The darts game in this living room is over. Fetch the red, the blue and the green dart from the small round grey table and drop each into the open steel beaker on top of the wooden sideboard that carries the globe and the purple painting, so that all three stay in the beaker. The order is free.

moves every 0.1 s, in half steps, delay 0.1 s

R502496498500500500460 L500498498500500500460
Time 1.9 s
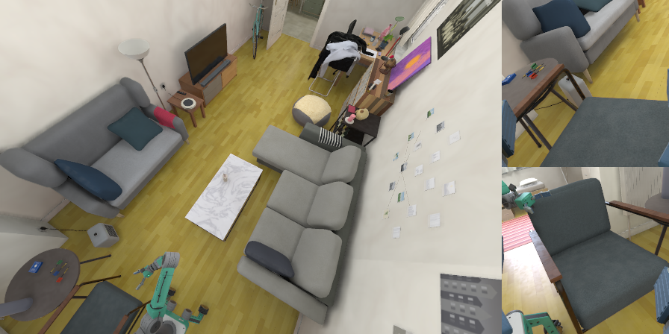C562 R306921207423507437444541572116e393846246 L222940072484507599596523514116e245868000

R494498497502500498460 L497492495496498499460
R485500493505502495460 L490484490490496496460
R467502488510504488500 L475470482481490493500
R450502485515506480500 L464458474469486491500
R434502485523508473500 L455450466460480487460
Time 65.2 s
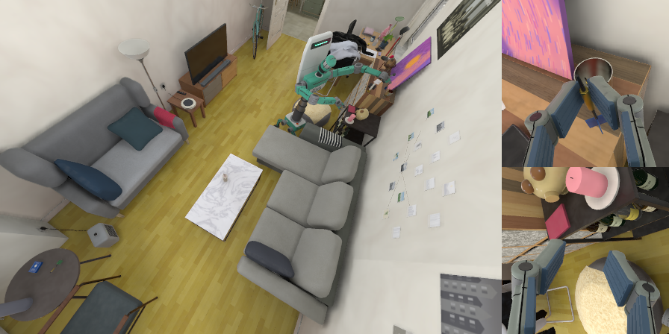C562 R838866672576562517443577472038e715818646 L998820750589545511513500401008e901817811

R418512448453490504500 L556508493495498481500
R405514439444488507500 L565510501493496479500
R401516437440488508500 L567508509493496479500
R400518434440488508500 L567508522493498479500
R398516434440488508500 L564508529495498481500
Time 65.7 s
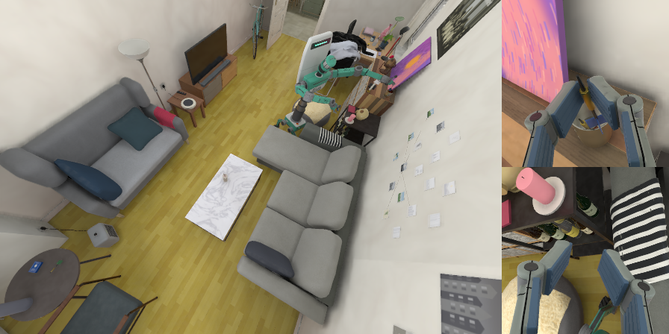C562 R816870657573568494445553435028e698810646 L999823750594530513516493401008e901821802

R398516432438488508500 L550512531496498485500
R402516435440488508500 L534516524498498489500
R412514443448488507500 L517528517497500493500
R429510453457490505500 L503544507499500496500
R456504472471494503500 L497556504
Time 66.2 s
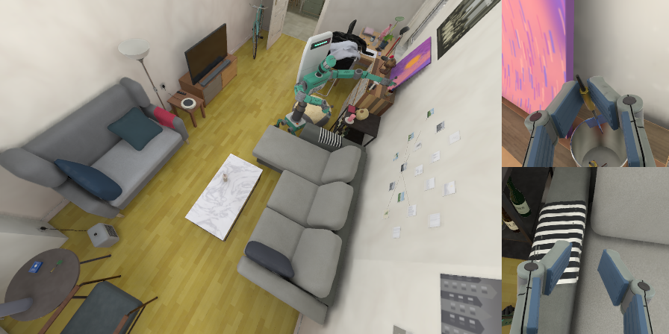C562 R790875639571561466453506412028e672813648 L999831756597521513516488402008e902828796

R478502486486498502500 L495562503
L498560502
L496552501
R498496502 L494534501
L493518503500500500514
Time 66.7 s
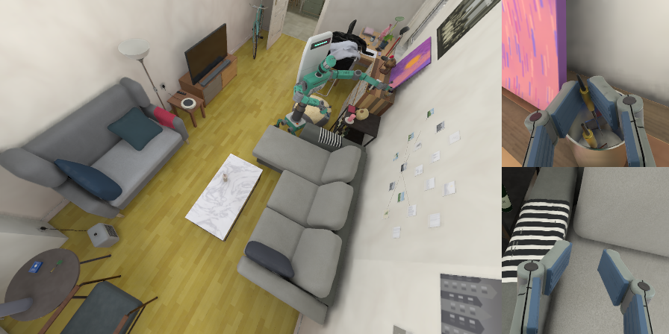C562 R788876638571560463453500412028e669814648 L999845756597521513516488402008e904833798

L494504501
hold
hold
L496494501
hold
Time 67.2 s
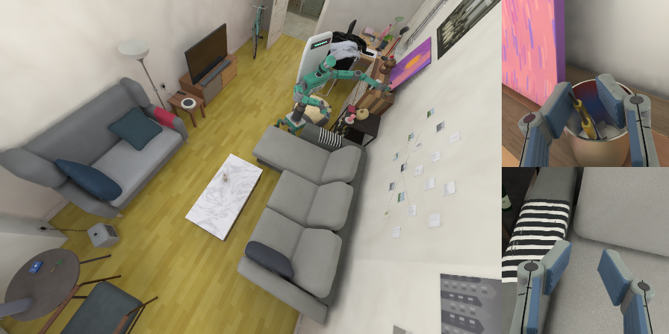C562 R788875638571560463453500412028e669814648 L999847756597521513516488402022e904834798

hold
hold
hold
hold
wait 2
L493494503
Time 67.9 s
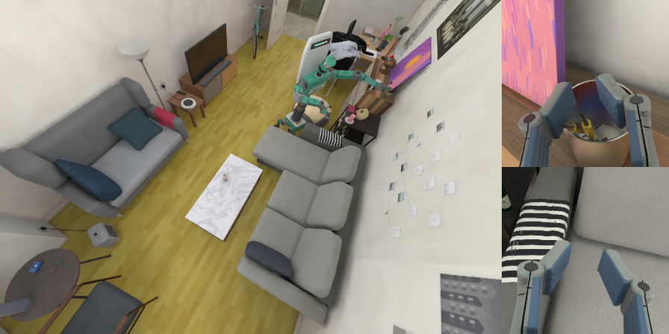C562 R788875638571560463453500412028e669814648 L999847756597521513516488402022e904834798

hold
hold
hold
L494484501
L491472503
L486454502
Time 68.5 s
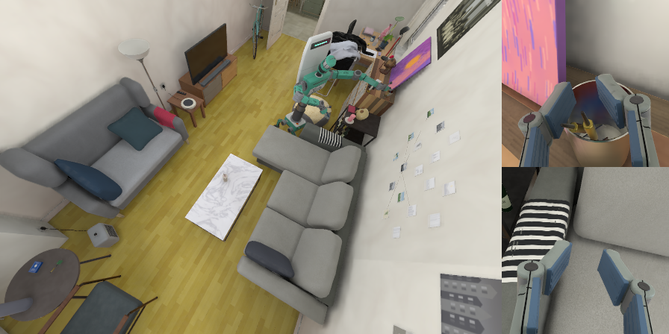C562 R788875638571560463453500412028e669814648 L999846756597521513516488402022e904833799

L476442500500502502500
L456438495502506502500
L437446489503510505506e499480557
L412462481505514507500e498490571
L393478474504518511500
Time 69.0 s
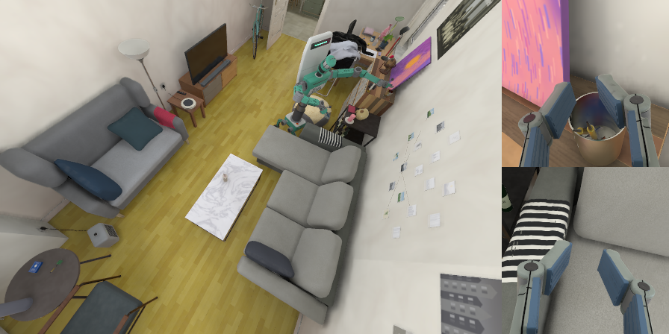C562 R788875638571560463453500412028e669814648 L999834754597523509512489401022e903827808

L380490468506522511500
L374496467506524511500
L372498466508524513500
L372500466508524513500
L374508467506524513500
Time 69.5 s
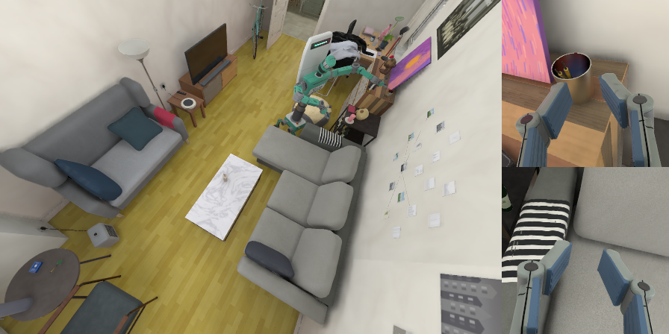C562 R788875638571560463453500412028e669814648 L987831747595532492493495400028e902827828

L376520467506522513500
L381534470506522513500
L386550469506522513500
L391564471506520511500
L393572472506518511500
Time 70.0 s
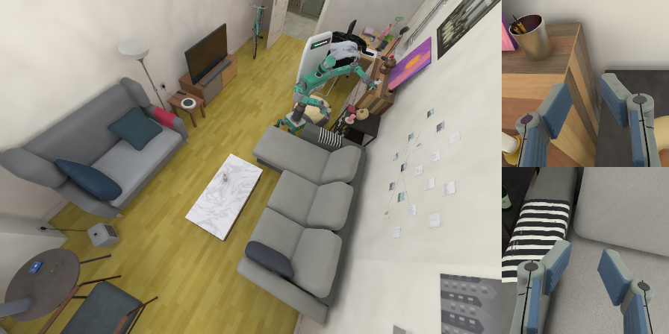C562 R788875638571560463453500412028e670814648 L953840738586543474472499404028e900830836

L393576472506520511500
L393578472506520511500
L393576474506520513500
L395576474506520513500e508510479
L401570473504518511500
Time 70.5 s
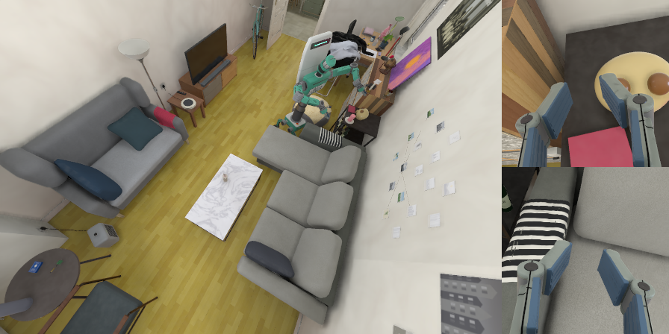C562 R788875638571560463453500412028e670814648 L928858731578551463457501410028e901832835

L407566476505516509500
L424550481505514509500
L442538486503512507500
L469520493
L488504498
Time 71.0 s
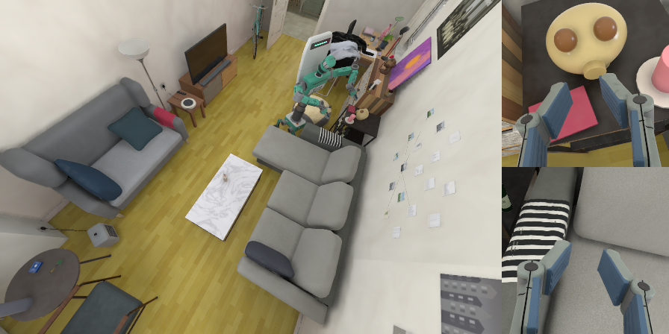C562 R788875638571560463453500412028e670814648 L907874726568558455445500417028e903833828

hold
L498496502
hold
hold
L500498500
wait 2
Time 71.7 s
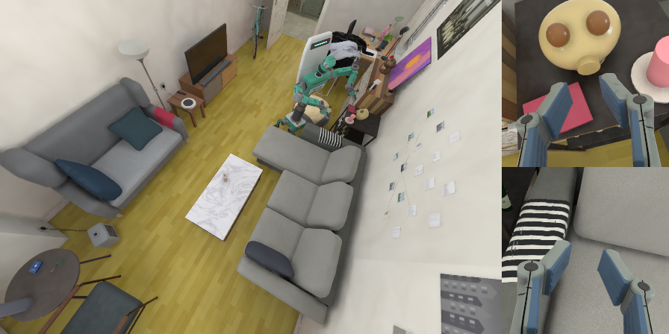C562 R788875638571560463453500412028e670814648 L906875725567559455444500417028e903833827

hold
B497499500
B488498500
B476495499
L493492505 B463493498
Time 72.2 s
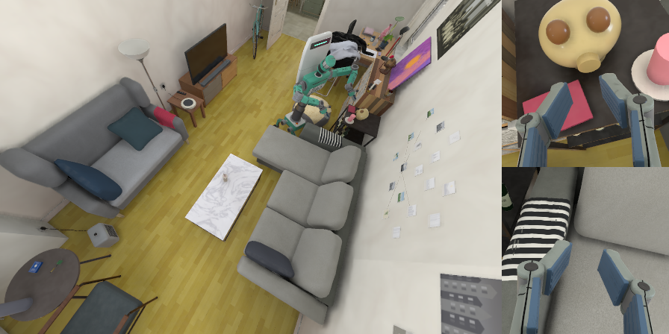C562 R786876639571560463453500412028e668814650 L905876727567559455444500417028e901833829

B452490498
B444488498
B439487497
B436487497
B436488497
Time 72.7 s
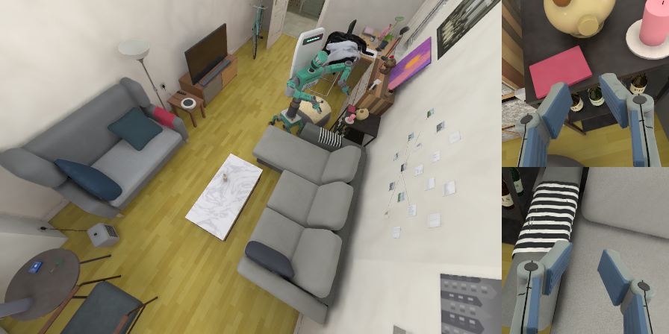C562 R764875659571560462452500412028e648814669 L883875746567559454443500418028e883832845

B440489497
B446490498
B455491498
B466493498
B478495499
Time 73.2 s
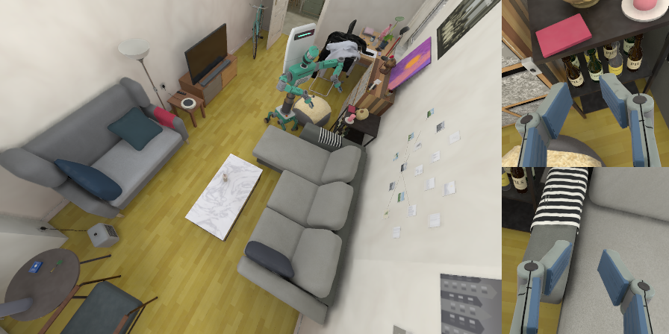C562 R741875681570559461452500412028e624814694 L861875767566558453443500418028e860833868

B490497500
B493496497
B485491492
B472483488
B462476483
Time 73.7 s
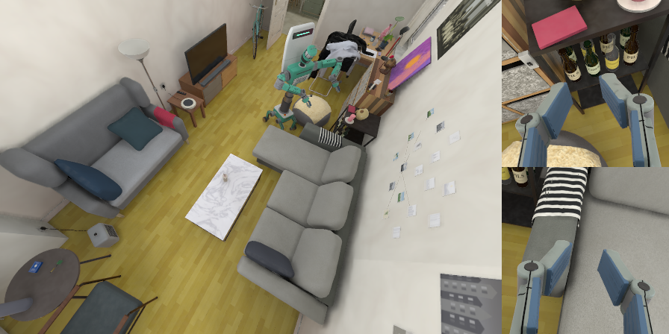C562 R735876684569560460450500413028e618814698 L857877767565559453441500419028e856833870

B453471479
B447469477
B444468476
B445469475
B448470476
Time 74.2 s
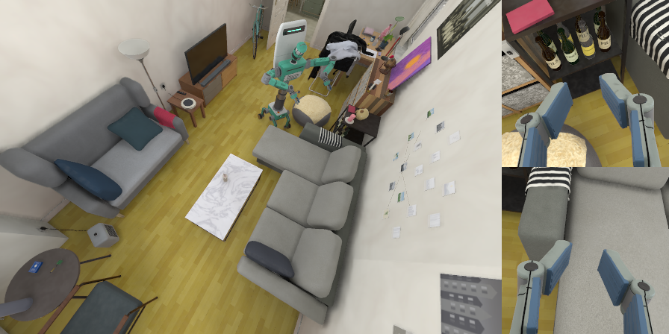C562 R694875696567560455444501417028e582815718 L822875770562559447435500424028e834832871

B454474479
B462478483
B472484487
B483490492
B494495496
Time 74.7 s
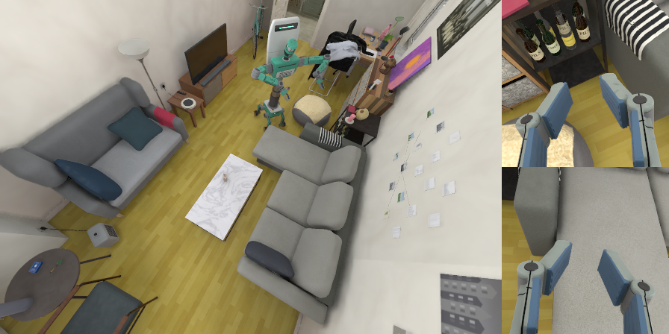C562 R665875709564559451438501421028e553814739 L797875774558558443430500428028e814833875

B499493496
B498485493
B495474488
B492464483
B490455479
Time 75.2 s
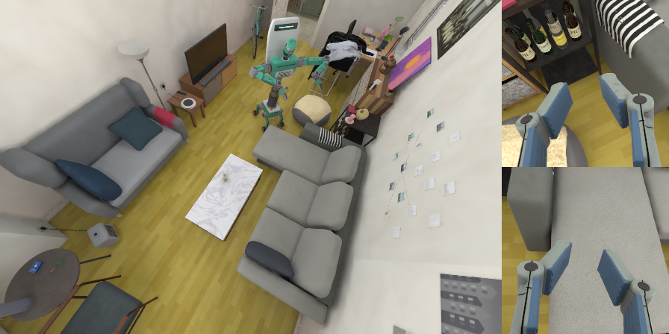C562 R656875708561560449436499423028e544814742 L791876769556559442428499430028e808833870

B488448475
B487443472
B485440469
B484437467
B483434465
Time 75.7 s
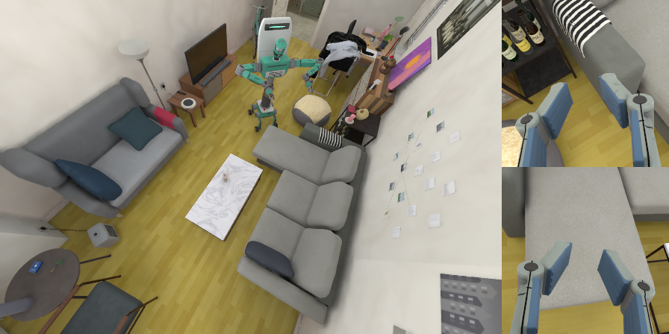C562 R604876703556560442428501431028e495815752 L744875749549559436421500439028e774832846

B483432465
B483431465
B484432466
B485435467
B486440469
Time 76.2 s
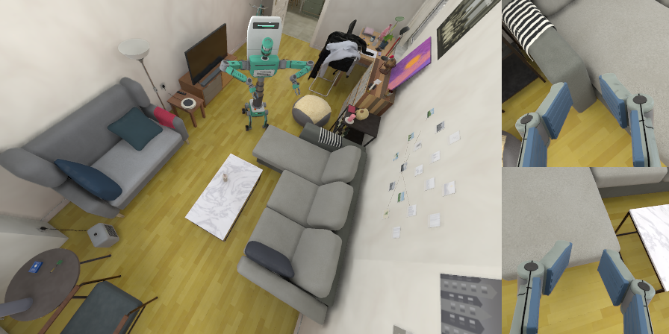C562 R555875705549560436420501440028e457814764 L699875734542559431414500448028e743832830

B487446472
B489453475
B490460479
B492467483
B495476488
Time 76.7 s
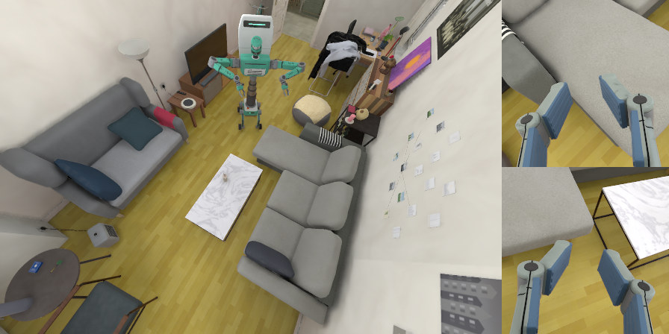C562 R515876711543560432415501447028e422814779 L661875727535559427410500457028e713833817

B497486493
B500495497
B503498498
B509496496
B515491494
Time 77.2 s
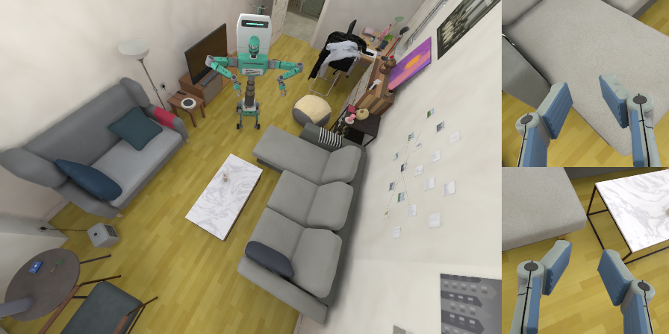C562 R508875712541560431414500449028e414814782 L655875724533559426409500459028e706833814

B521487491
B525484488
B530481486
B535479483
B540477481
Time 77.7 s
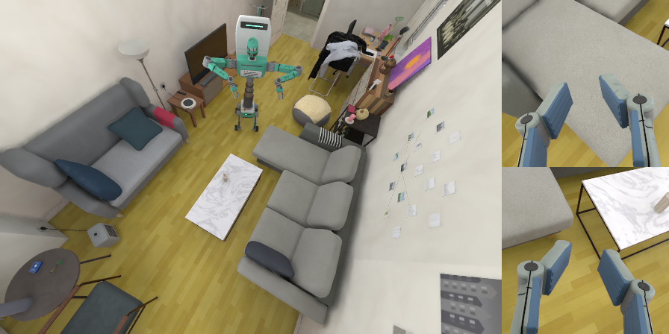C562 R492875699537560429411500454028e401814775 L640875704530559425407500463028e694832789

B544474479
B548471477
B552469475
B555467474
B558465472
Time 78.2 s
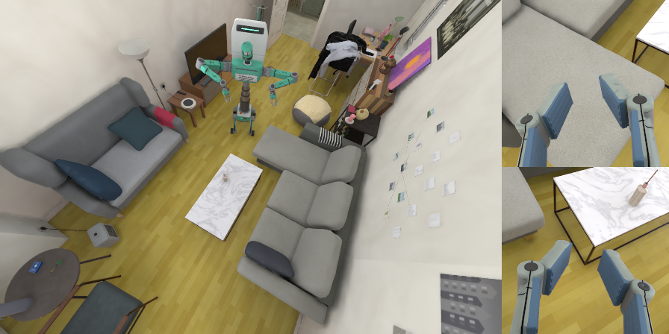C562 R468875680532560426408500460028e385814764 L615875674524559423404500470028e679832760

B560464471
B561463470
B563461470
B564460469
B564461469
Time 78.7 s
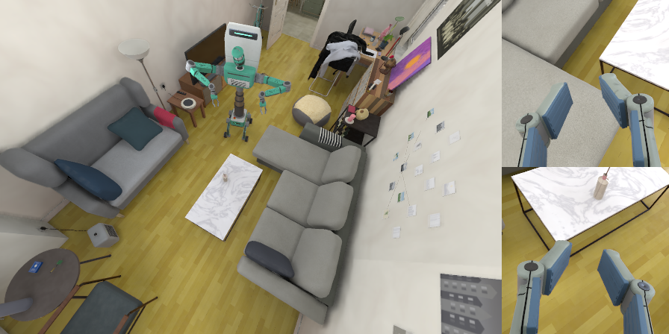C562 R431875657524560423404500471028e358814750 L577875635515559420402500481028e650832714

B564461469
L501496504500500500500 B564461469
B562462470
B560463471
B559464471
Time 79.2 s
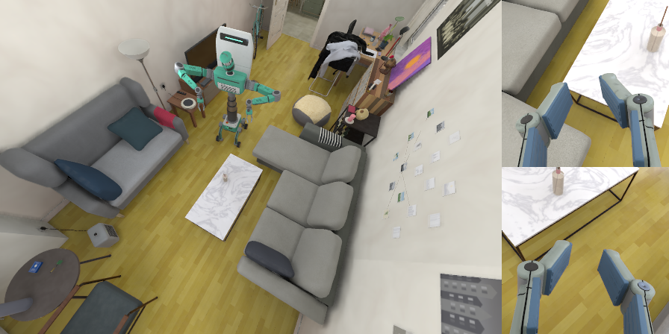C562 R390876638515560421402500482028e328814738 L532876599506559419400500492028e614833670

B557465472
B554467474
B550470476
B547472478
B543475479
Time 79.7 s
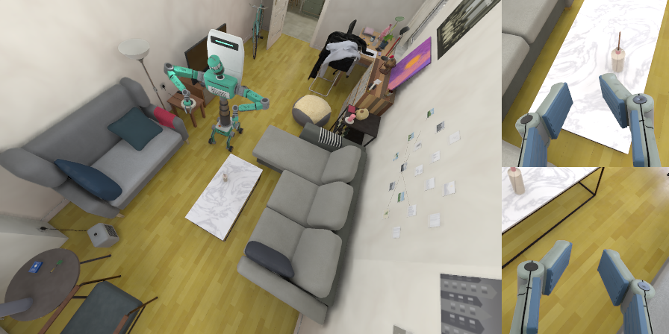C562 R353876625507560420400501491028e301814731 L491875573499559419400500502028e578833634

B538477481
B533480484
B529483487
B524486489
B518489491
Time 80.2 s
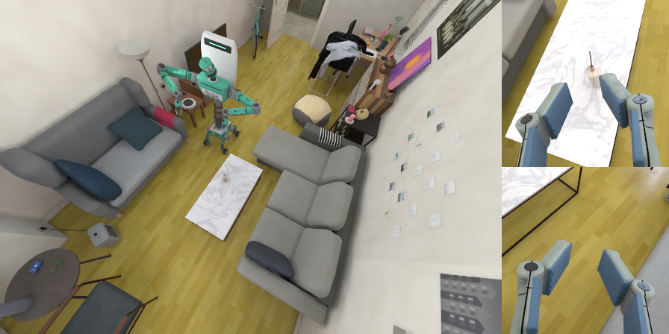C562 R329876619503560420400501497028e283814727 L464875559494559419400500508028e553833613

B512492494
B507496496
hold
B503501500
B506501501
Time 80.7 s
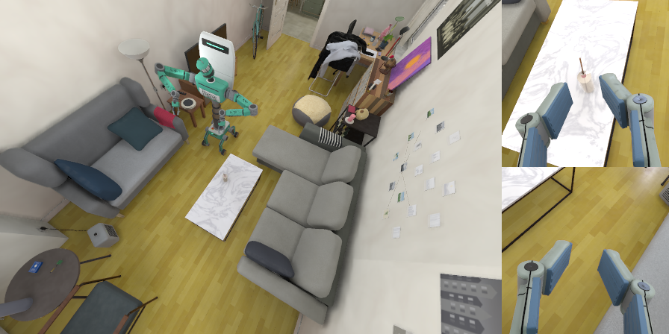C562 R323875618501560420400501499028e277814726 L457875555492559419400500510028e545833607

B511500500
B515500500
B519500500
B523500500
B526500499
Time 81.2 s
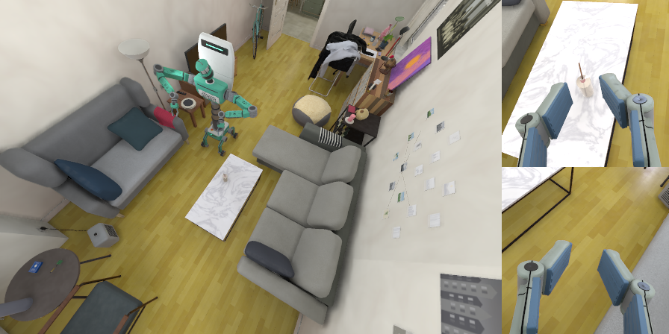C562 R320875611501560420400500499028e274814721 L454875549492559420400500510028e543833601

B530501499
B534501499
B537501500
B540501500
B544501499
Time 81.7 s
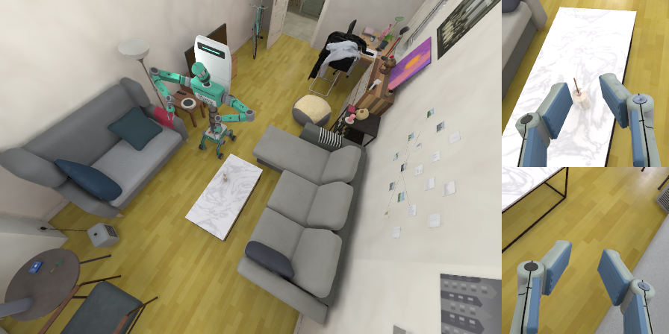C562 R312875596501560420400500499028e267814707 L446875533492559420400500510028e535833586

B547501499
B550501499
B553501499
B556502499
B559502499
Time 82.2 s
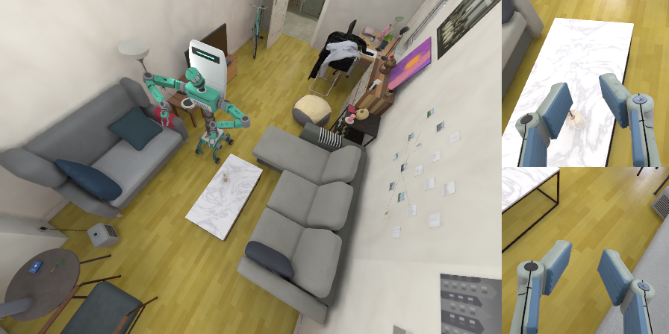C562 R300875573501560420400500500028e256814684 L434875510492559420401500510028e523833563

B561501499
B564501499
B566501499
B568502499
B569502499
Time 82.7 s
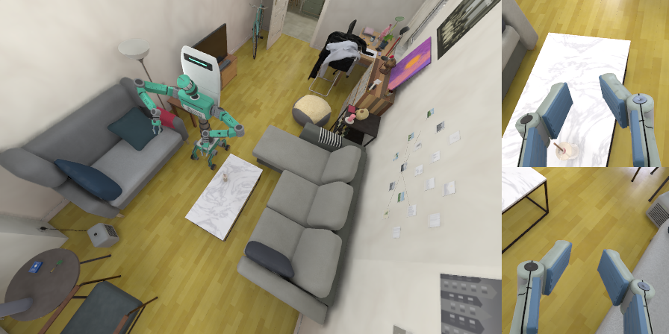C562 R285875543500560420400500500028e241814656 L418875479491559420401500511028e508833533

B571502499
B573501499
B575502499
B576502499
B576502499
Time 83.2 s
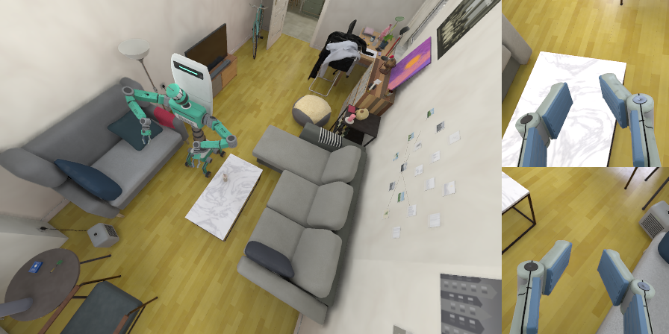C562 R265875506500560420400500500028e220814615 L398875441491559420401500511028e487833492

B577501498
B578501498
B578502499
B578502499
B578502499
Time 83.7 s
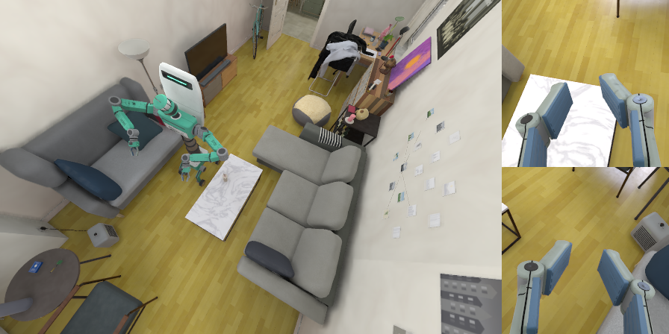C562 R248875473500560420400500501028e205814586 L380875408491559420401500511028e471833462

B578502499
B577502499
B577501498
B576501498
B576502499
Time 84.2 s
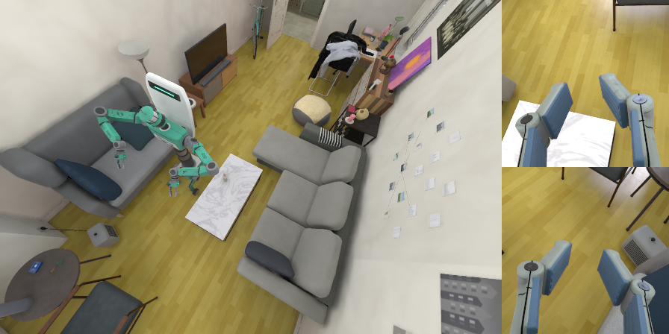C562 R228875437499560420400500501028e186814551 L360875371490559420401500512028e451833425

B574502499
B572502499
B571502499
B570501499
B567501499
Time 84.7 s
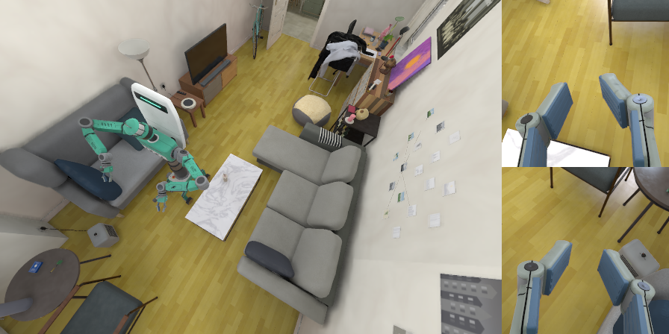C562 R210875403499560420400500502028e168814517 L342875337490559420401500512028e433833390

B565501499
B563502499
B561502499
B558502499
B555501499
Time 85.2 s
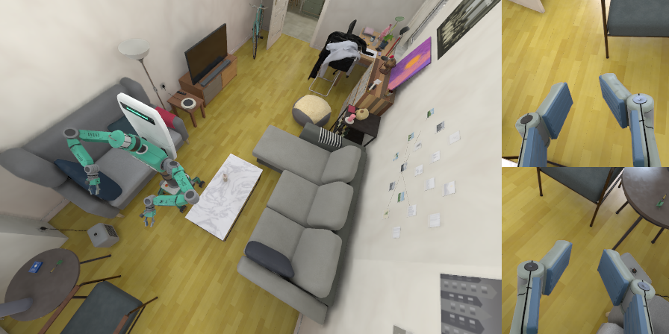C562 R193875374499560420400500502028e152814487 L325875307490559420401500513028e416833359

B552501499
B549501499
B546501499
B543501499
B540501500
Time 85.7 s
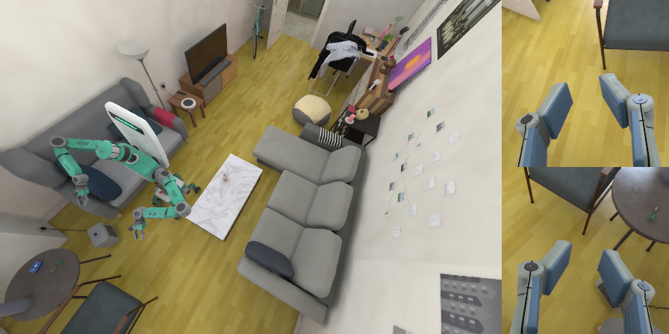C562 R181875351498560420400500502028e139814463 L312875284489559420401500513028e403833334

B536501500
B532500499
B529500499
B525500500
B522501500
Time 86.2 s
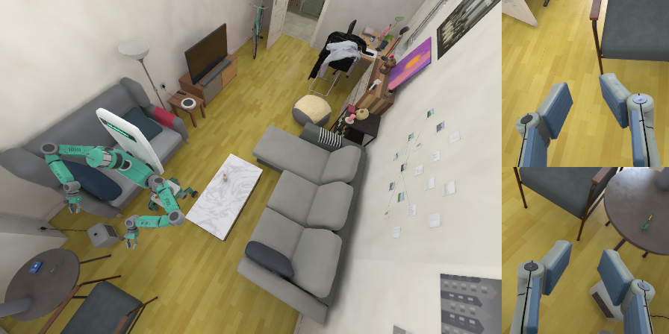C562 R171875334498560420400500503028e129814445 L303875267489559420401500513028e392833316

B518501500
B514501500
B510500500
B506500500
hold
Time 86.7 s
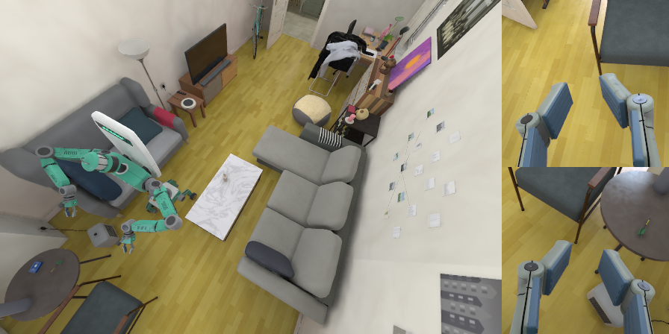C562 R168875328498560420400500503028e126814439 L300875261489559420401500513028e390833310

hold
hold
hold
hold
B501500500
B507500498
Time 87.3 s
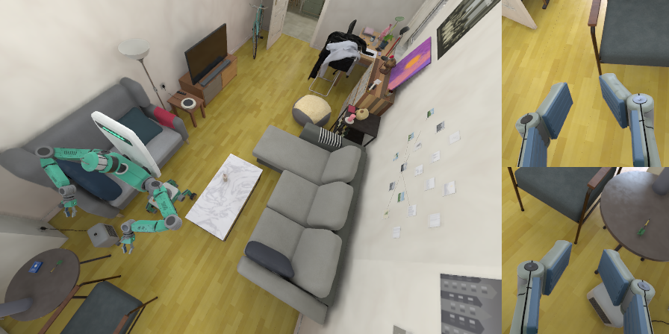C562 R168875328498560420400500503028e125814439 L299875261489559420401500513028e389833309

B517500495
B529500491
B541500488
B551500485
B558501482
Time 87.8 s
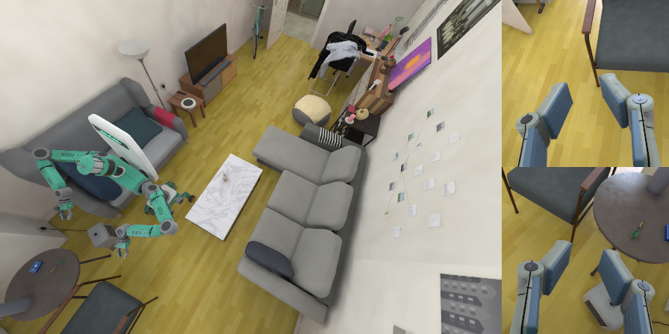C562 R161875322496560420400500505028e120814433 L290875251487559420401500516028e381833297

B563500480
B566500480
B567500480
B566500480
B563500481
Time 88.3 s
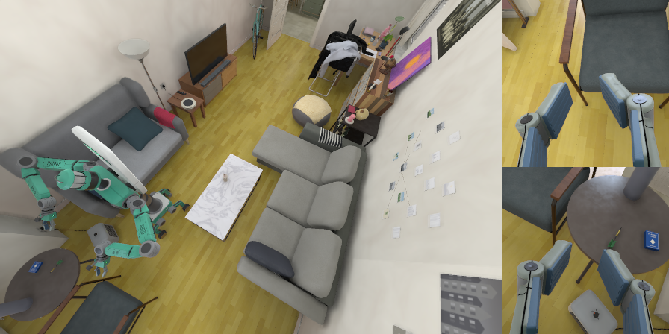C562 R134875299490560420401500513028e101814411 L258876218481559421403500523028e349833254

B557500482
B549500485
B540500488
B529500491
B517500494
